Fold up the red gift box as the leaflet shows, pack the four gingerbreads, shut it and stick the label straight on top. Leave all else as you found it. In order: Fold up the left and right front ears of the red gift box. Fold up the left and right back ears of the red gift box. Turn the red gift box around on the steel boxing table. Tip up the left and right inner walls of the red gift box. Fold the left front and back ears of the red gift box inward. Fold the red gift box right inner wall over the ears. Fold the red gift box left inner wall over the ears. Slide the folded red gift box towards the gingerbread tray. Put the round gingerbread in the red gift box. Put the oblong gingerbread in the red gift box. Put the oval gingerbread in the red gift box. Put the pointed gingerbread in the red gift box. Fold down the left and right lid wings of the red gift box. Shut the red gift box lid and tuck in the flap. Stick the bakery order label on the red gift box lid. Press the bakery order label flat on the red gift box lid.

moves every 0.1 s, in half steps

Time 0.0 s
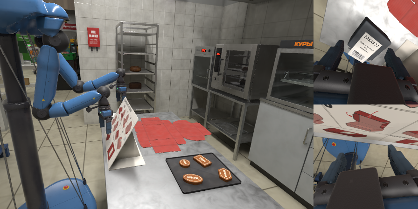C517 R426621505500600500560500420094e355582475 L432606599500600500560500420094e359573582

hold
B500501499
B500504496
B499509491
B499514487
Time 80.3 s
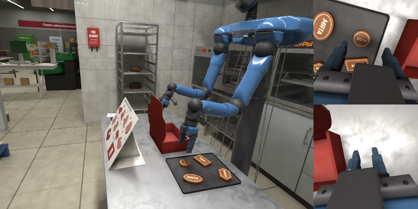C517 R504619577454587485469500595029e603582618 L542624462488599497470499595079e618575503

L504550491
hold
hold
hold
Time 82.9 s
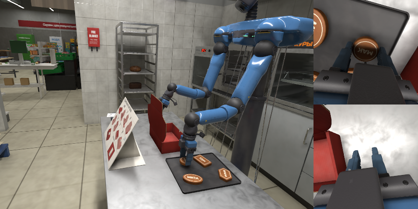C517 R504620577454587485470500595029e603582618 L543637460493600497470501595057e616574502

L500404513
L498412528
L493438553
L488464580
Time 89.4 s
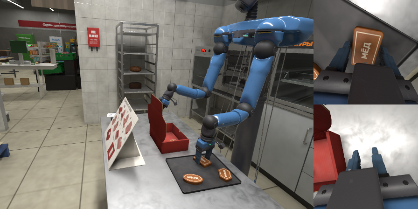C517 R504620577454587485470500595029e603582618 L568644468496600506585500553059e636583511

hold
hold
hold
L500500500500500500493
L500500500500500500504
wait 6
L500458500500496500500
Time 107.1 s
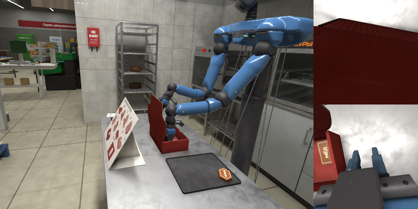C517 R504620577454587485470500595029e603582618 L521644503493600498470500595064e602568516

L501456502
L502414499
L504402496
L514410488500498500504
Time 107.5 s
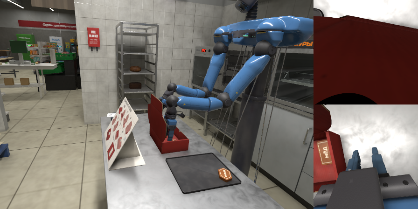C517 R504620577454587485470500595029e603582618 L522627503493600498470500595064e605570516

L537436466500488500500
L557468445499476498510
L570490434499470498500
L573498430500466500505
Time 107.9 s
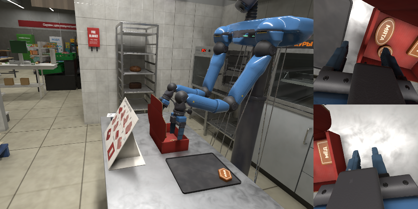C517 R504620577454587485470500595029e603582618 L534621491493600497453500588079e613575514

L573500432502466499500
L572500433501466497500
L572502433499466498500
L572502433497466499500
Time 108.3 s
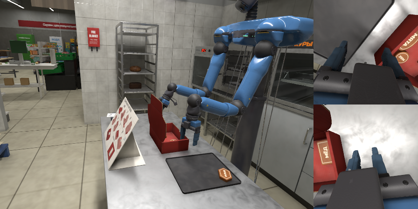C517 R504620577454587485470500595029e603582618 L550621476495600495431500573079e624579511

L571500431500464500500
L571500431500466500503
L572502433499466498500
L570502434499466498500
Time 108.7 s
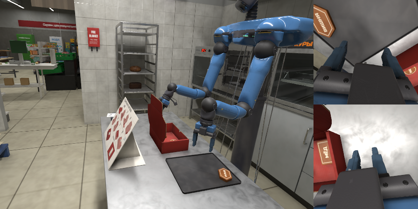C517 R504620577454587485470500595029e603582618 L566621461496600494415500552079e632581509

L570500434500466500500
L572500433500466500500
L572502433499466498500
L568508435499466498500
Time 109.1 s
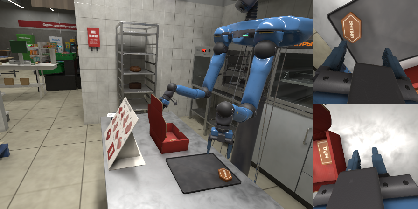C517 R504620577454587485470500595029e603582618 L582622446498600494404499528082e637582506

L550536453499466498500
L529560472497468499500
L513546489498480501500
L503514496500494500500
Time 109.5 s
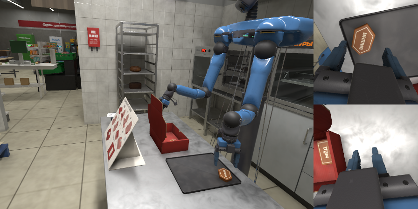C517 R504620577454587485470500595029e603582618 L588631440499600493400499509082e639582505

L500500500
hold
L500504500498502501491
L507526501498506501500
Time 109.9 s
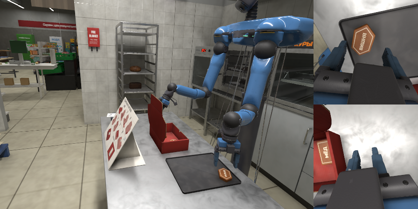C517 R504620577454587485470500595029e603582618 L588632440499600493401500511082e639582505

L516552501500510500500
L513560500500510500500
L504550500500506500500
L500528500
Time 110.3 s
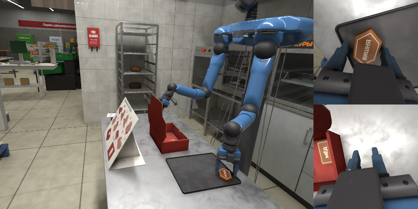C517 R504620577454587485470500595029e603582618 L590644440499600493401500516073e641583507

hold
hold
L500500500500500500479
L500500500
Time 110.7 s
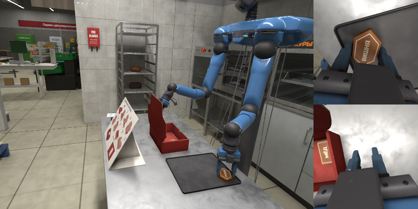C517 R504620577454587485470500595029e603582618 L590644440499600493401500516057e641583507

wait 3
L500500500500500500494
hold
hold
L500454500500502500500
L498412501500506500500
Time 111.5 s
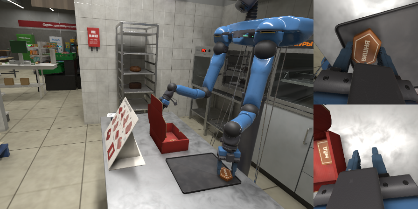C517 R504620577454587485470500595029e603582618 L590640440499600493401500517057e641583507

L490400512500516500500
L478410527500526500500
L458438550500530500500
L443468569502530499500
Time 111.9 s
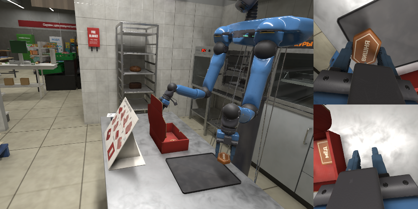C517 R504619577454587485470500595029e603582618 L585622446497600493406500533057e639583507

L436488577502530499500
L432496579500532500500
L432498579500532500500
L433498580501530502500
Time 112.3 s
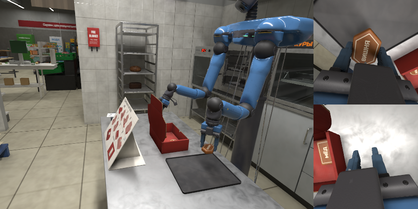C517 R504620577454587485470500595029e603582618 L570620463497600493416501554057e636583511

L435498580501530502500
L434500578501530502500
L432500579503530501500
L432498579502530499500
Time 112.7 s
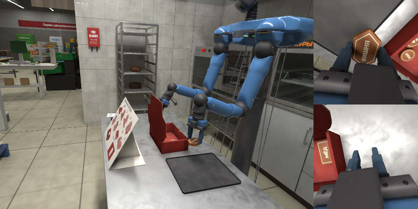C517 R504620577454587485470500595029e603582618 L555621481495600495431500572057e630581514

L434498578500532500500
L434498578501532502500
L434498578501530502500
L435498580501530502500
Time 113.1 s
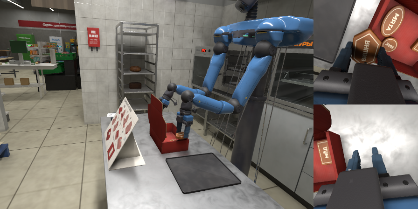C517 R504620577454587485470500595029e603582618 L540620498494600496450500587057e620578517

L435500580501530502500
L434500578500528500500
L433502576500520500500
L435512571501510502500
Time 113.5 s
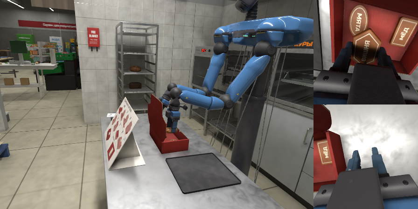C517 R504620577454587485470500595029e603582618 L525621515494600497468501595057e608573521

L446544545501504502500
L463568516
L483550502
L495516498
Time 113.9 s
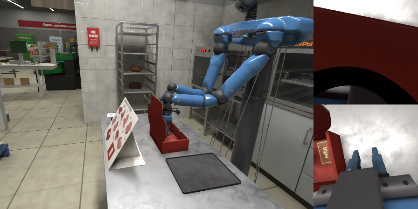C517 R504620577454587485470500595029e603582618 L516632522494600498470500595057e600567524

hold
hold
L498534496
L495568494
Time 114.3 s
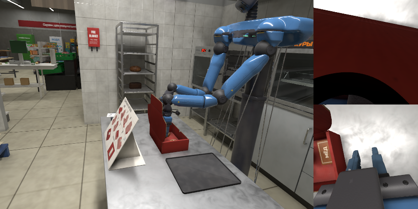C517 R504619577454587485470500595029e603582618 L516635521493600498470500595057e599567523

L495560494
L498536496500500500510
L500516500500500500508
hold
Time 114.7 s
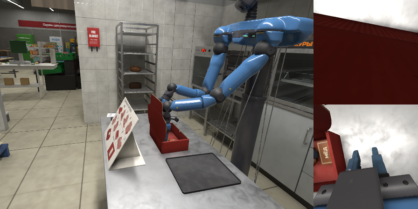C517 R504620577454587485470500595029e603582618 L515644520494600498470500595064e596564523

hold
L502500499
hold
hold
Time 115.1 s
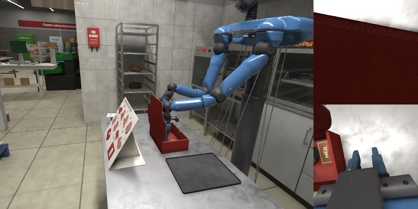C517 R504620577454587485470500595029e603582618 L515644520493600498470500595065e596564523

hold
hold
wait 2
R487476493500492500500 L500454500
R477454485500484500500 L500412500501502502500
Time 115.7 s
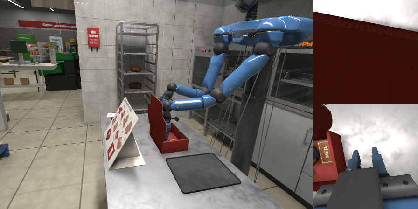C517 R503618576454587484467500594029e601582617 L515640520493600498470500595065e598565523

R479456486498476501500 L503406496502510504500
R487470491498468501500 L506420490503518505500
R490478494498464501500 L509432482504528509500
R490478494498464501503 L513442478507534510497
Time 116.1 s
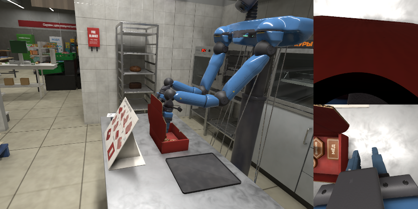C517 R499610574459587473447501585029e595580617 L516622518488599501483497598065e603569522

R489478492498464501500 L518448469507534510500
R489478492498464501505 L521452461505534511500
R489480492498464501500 L522458458505534511496
R489478492498464501500 L522458458505534511492
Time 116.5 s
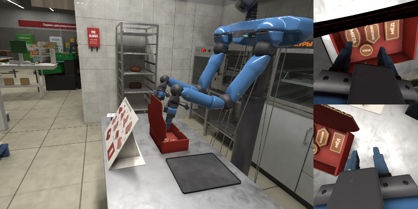C517 R497605572467586461425501567034e589578617 L521612510481598510510492599058e609573517

R490478494498464501500 L524458459505534511500
R490478494498464501504 L522458460505534511496
R490478494498466501500 L522458458505534511500
R490478494498466501500 L522458458505534511495
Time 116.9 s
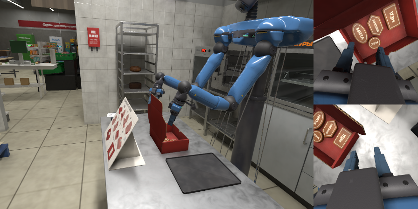C517 R494601571478585453410501544038e581574617 L526602501477595520536490593050e612574511

R489478492498464501500 L522458458505534511500
R489478492498464501503 L522458458505534511496
R490478494498464501500 L522460460504530516500
R490478494500464500500 L522462462501526524500
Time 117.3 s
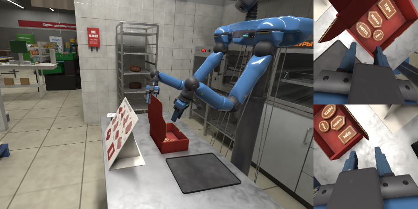C517 R492596569492585447401501517041e572568616 L531593492473592529559492580041e613573505

R490476494500466500500 L521462461500524527500
R489476492498466501500 L517460458498524528500
R489478492498464501500 L505464453496524524500
R489478492498464501500 L492472448496528520500
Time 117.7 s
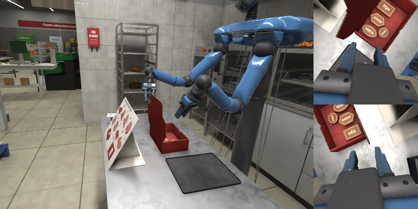C517 R490591567506584446401501490041e562559615 L534585482461585534574507567041e616573500

R487474491498468501500 L474488453499532512500
R485472492498472501500 L460502460502534504500
R488482495500484500500 L453508468501536497500
R496494497500494500500 L454510471502534495500
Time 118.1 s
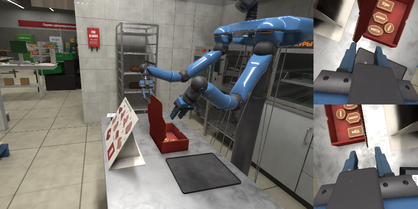C517 R487586566517584448405500470041e554549613 L526584473468583545588510546041e606564490

L461510475504526491500
L464508478504520487500
L472504485503512487500
R501498502 L487502493501504493500
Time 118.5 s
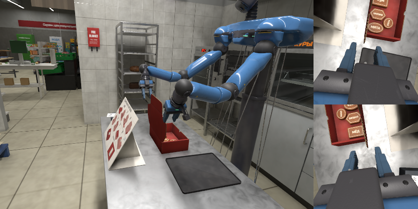C517 R487586565517584448405500469041e554549613 L518586468483584552595501531041e594547482

hold
hold
hold
hold
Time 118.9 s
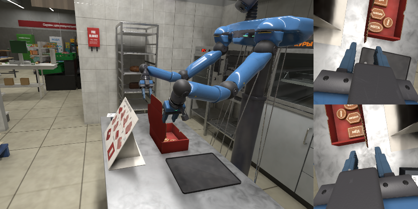C517 R487586566517584448405500469041e554549613 L518586468484584552595500530041e593547482

R507530474500500500494 L493528526500500500493
R515556450 L485556550
R516558447 L485558550
R512542461 L487542538
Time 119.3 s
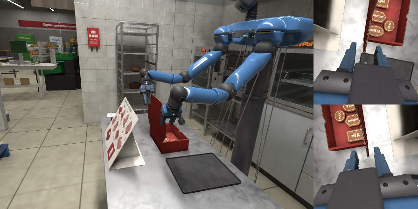C517 R489595557517584448405500469034e556551609 L515595476484584552595500530041e593550487

R507522479 L493522521
R505506493 L499506507
L503498501
R501498502501500502466 L503498501500500500466
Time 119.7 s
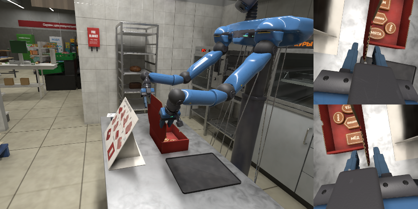C517 R490598555517584448405500469035e557551608 L514598479484584552595500530034e593551488

hold
R500500500
hold
hold
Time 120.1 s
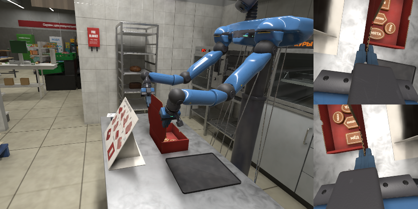C517 R490598555516584448405499469002e557552608 L515598479484584552595500530005e593551488

hold
R509502500498516501500 L507500501499484503500
R517502503497532504500 L516500505498468505500
R522502505496536506500 L521500510499464507500
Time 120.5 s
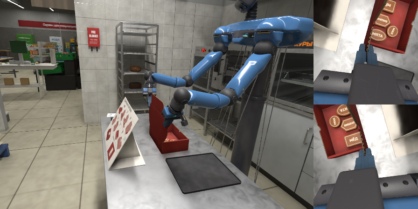C517 R492598555506584446401497484002e563558609 L516598479474584548589503545005e599558491

R522504505496538506500 L521500510501464506500
R521504503496538504500 L519500511501464506500
R521504501496536502500 L515502513501464506500
R520504499496536502500 L513502513501462506500
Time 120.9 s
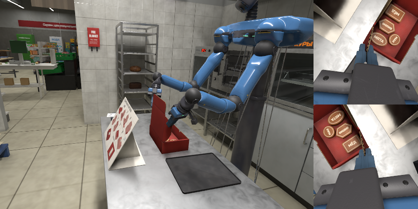C517 R497598556487582444401493512002e576570612 L521599481457582538573507568005e611570498

R519504497496538504500 L513502513501464506500
R521506496496538504500 L513504513504464507500
R521506496493536504500 L514504515504464507500
R520506495493536504500 L513504516504464507500
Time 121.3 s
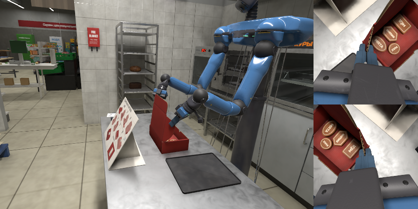C517 R501599556468579447409491540002e589577614 L524599484444579525551509586005e622577505

R517506494495536503500 L510504515504464507500
R516506492493536504500 L508504516504464507500
R516508492493536504500 L508504516504464509500
R516508492493534504500 L508504516504464509500
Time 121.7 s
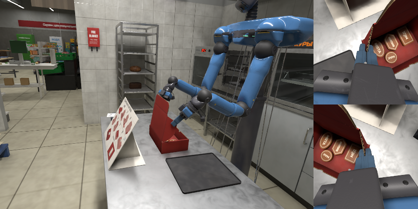C517 R504599555452575455424491565002e599581615 L526600487435575510525509597002e632582513

R516508492493534504500 L508504516504464507500
R515508490490536503500 L506506517504466507500
R515508490490536503500 L505506515506466508500
R514508488490534503500 L504504516508466507500
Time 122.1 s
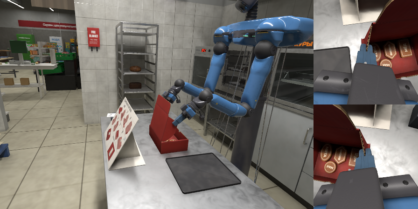C517 R508600553438570465445494584002e607583616 L528601490429570493496506600002e640584519

R514508488490534503500 L504504516506466508500
R515510490489532505500 L508508516505468511500
R519512493487530509500 L513510516505470515500
R524516495486530512500 L515512517505472520500
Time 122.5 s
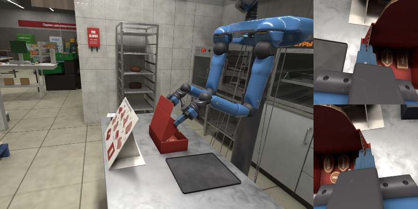C517 R511602551426562475468499595002e612584617 L530603494425563477471501596002e648585523

R525516496485526514500 L515514517504474521500
R520518499487516515500 L515514513501484520500
R515518504492506515500 L515514508497496517500
R513518504495500516500 L513514504496500515500
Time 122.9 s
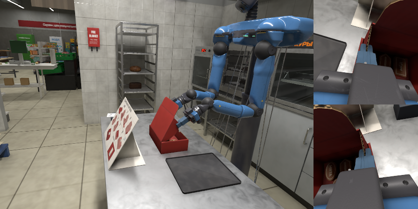C517 R515605551416550479477504597002e618585621 L533606496419550469462497593002e658586525

R513518504496500515500 L513514504496500515500
R514518506496500515500 L513514504496500515500
R514518506494500514500 L513514504496500515500
R513520504495502516500 L513516503495500516500
